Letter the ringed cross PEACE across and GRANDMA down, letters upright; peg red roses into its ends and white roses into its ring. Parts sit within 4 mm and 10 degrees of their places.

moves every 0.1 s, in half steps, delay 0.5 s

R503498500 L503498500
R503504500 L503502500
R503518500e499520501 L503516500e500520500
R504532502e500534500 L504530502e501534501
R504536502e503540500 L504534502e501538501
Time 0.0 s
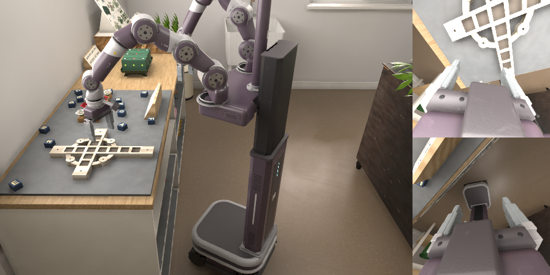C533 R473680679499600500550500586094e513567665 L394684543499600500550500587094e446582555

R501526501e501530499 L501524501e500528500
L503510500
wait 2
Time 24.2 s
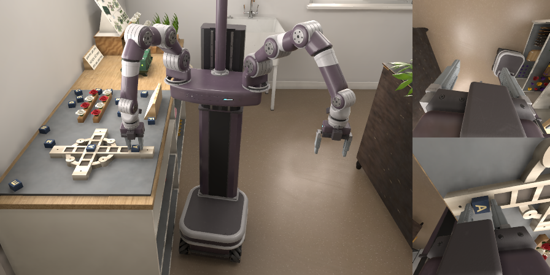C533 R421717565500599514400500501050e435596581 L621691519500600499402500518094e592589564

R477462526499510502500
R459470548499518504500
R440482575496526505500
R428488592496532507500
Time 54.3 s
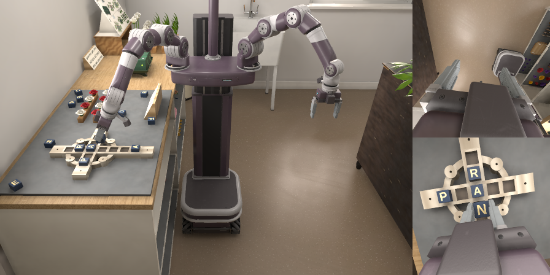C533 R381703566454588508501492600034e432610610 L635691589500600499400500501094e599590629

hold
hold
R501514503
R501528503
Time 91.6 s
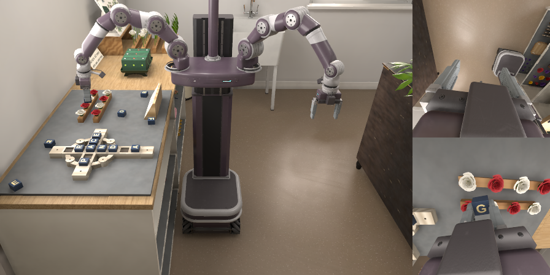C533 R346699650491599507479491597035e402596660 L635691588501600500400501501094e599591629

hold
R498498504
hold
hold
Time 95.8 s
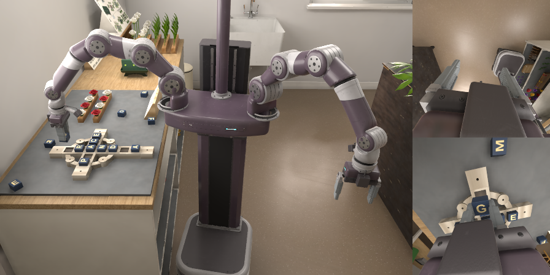C533 R345700565492599508502492600035e401598565 L620691456500600500402501518094e591591502

R502512501
R502502501
R502500501
hold
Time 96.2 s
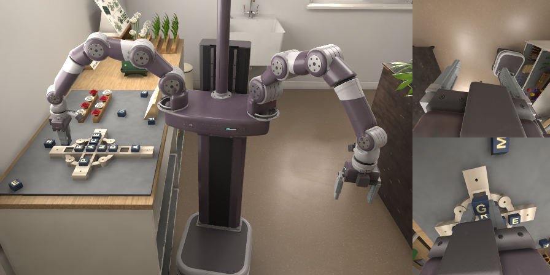C533 R345707565492599508502492600035e400601565 L620691456500600499402500518094e591591502

hold
R503510503500498500500
R504520506
R503520505
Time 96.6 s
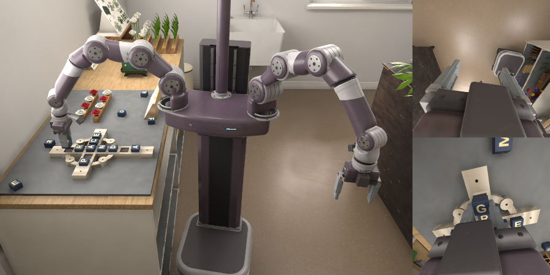C533 R345710565492599508502492600035e398603565 L620691456500600499402500518094e591591502

R502514501499500502500
R505510497
R507508498498500499500
R502510501490500491500
R499516504484500484500
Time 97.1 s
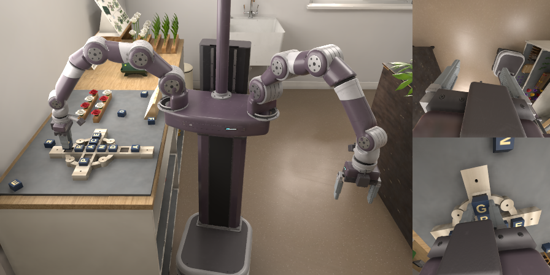C533 R345712566492599508501492600035e398605565 L620691456500600499402500518094e591591502

R499512504487500487500
hold
hold
hold
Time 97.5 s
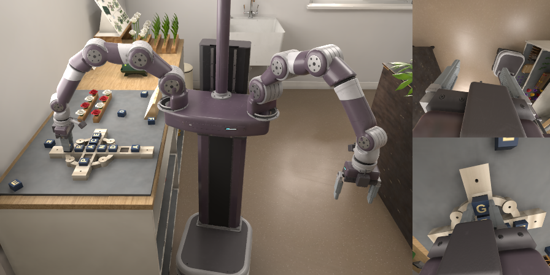C533 R346715565491599508501492600035e397606565 L620691456500600499402501518094e591591502

R501500503500500500515
hold
hold
hold
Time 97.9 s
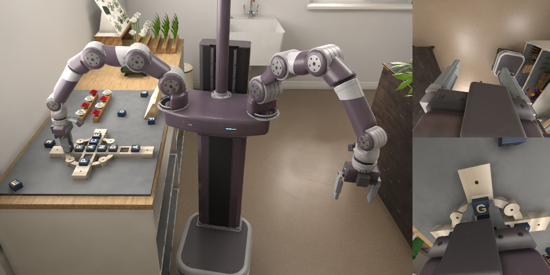C533 R346717566500600500501500600035e394610568 L620691456500600499402501518094e591591502

R500494500
R500478500497498501500
R496462494497496501500
R483462474494486504500
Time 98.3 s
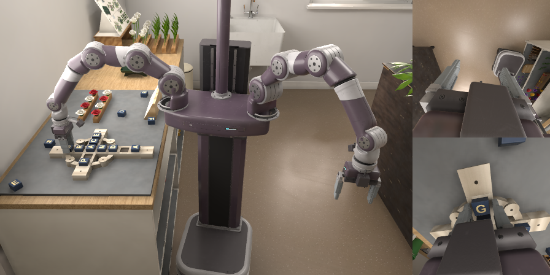C533 R346717566500600500501500600050e394611568 L620691456500600499402501518094e591591502

R469468448489474509500
R452478421482460515500
R439486404480452521500
R430492393479448525500
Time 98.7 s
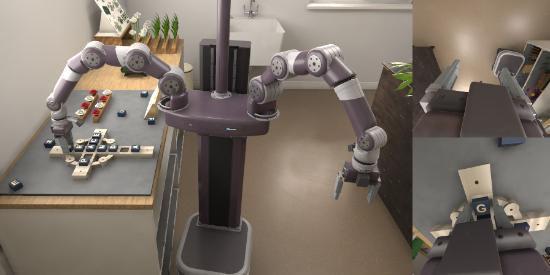C533 R345716566500600499500501600050e395609568 L620691456500600499402501518094e591591502

R429494388481446527500
R429496388481444532500
R431500389482446534500
R433504396484452535500
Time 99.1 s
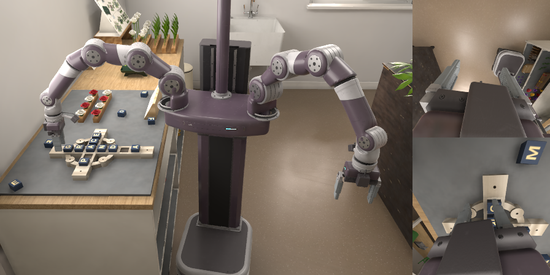C533 R339709555494599491482507598050e395608565 L620691456500600499402500518094e591591502

R439506404485456533500
R454514428489466528500
R468520451493478521500
R485516476496490511500
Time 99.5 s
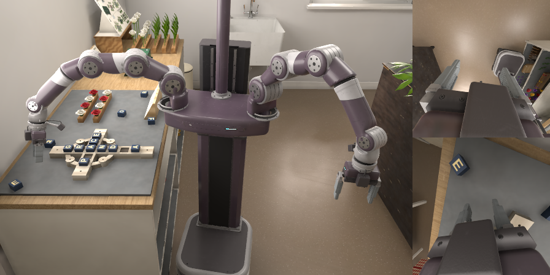C533 R324708532483595474443512582050e392617558 L620691456500600500402501518094e591591502

R496510494
hold
hold
hold
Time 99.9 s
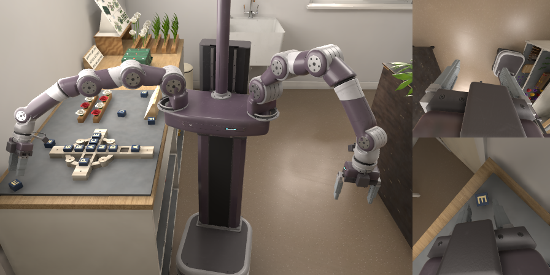C533 R312710512474587459419503559050e389634552 L619691456500600500402501518094e591591502

hold
R501512503499504502500
R501526504499508502500
R503530505500508500500
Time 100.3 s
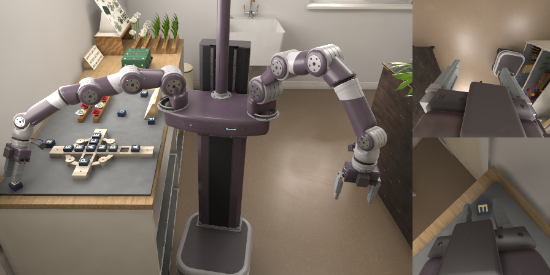C533 R310712509471585456416500555050e389640551 L620691456500600499402501518094e591591502

R503526503
R501516503
R499506502500500500460
R501500503500500500460
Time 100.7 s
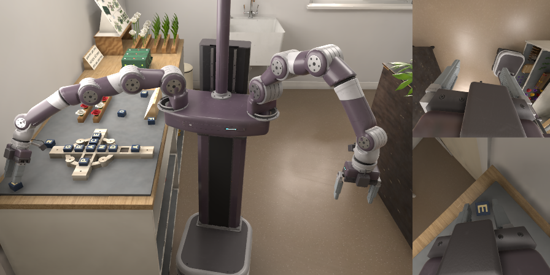C533 R309714509470585456418500557050e389640551 L620691456500600499402501518094e591591502

R502498501499500502460
R502498501499500502490
R502498501500500500490
R502496501500500500490
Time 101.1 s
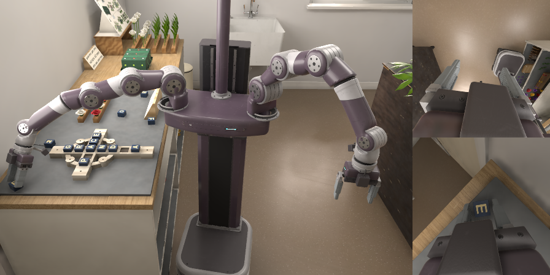C533 R309720509469585457419500559050e389644551 L620691456500600499402501518094e591591502

R503492503
R508472507500498500500
R518452514499494497500
R543440531499488497500
R572444551499480496500
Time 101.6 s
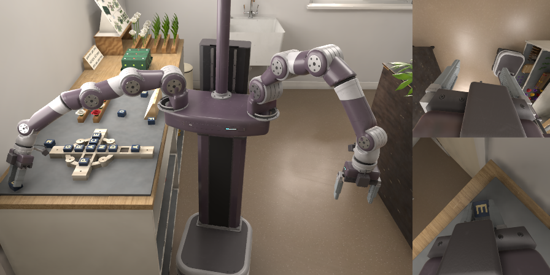C533 R309720509469585457419500559034e389645551 L620691456500600499402501518094e591591502

R595456565500472494500
R607472573498468493500
R612484577496468492500
R611492579496468494500
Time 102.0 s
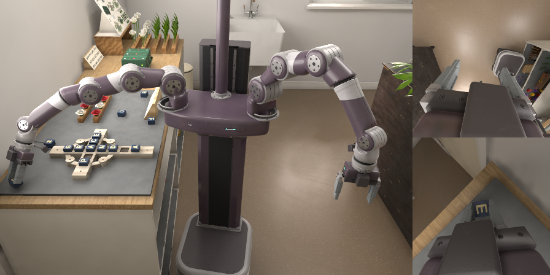C533 R311715510470585456418500557034e390637552 L619691456501600500402501518094e591591502

R613496579494466494500
R614496577493466496500
R608498573491468495500
R602500569491470495500
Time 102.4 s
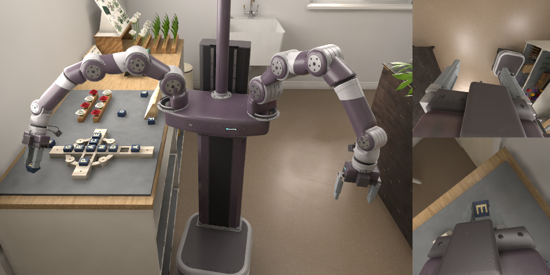C533 R328706522480585451409502542034e396617560 L620691456500600499402501518094e591591502

R582506557492476498500
R560510541494482498500
R532512523
R510510509
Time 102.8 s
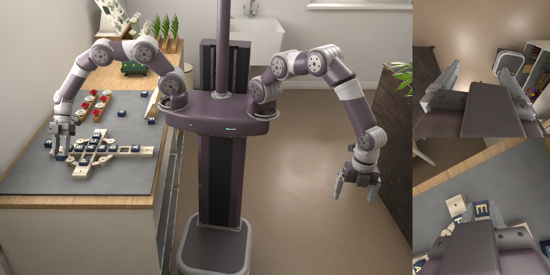C533 R351705539494583445402506520034e403607571 L620691456500600499402501518094e591591502

R501506503500498500500
hold
hold
hold
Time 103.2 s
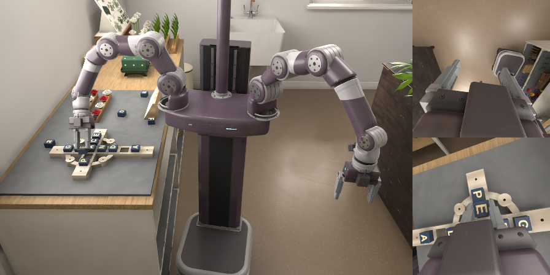C533 R369706551505580440400508502034e407605580 L620691456500600499402500518094e591591502

R500512500
R500524500501498503500
R500524500
R499516502
